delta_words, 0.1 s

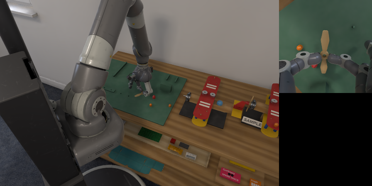R 5 819 908, 0 100 -8, -54 7 84, 12, tips 0 -21 158, 30 96 176, 0 15 160, -30 103 173. Base. Camera 1636, -1 67 74, 100 2 0

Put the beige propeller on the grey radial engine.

R right 19 up 10 near 4 tipnear 8 ccw 13 close 12t500504498i500499501m500493497r500497501
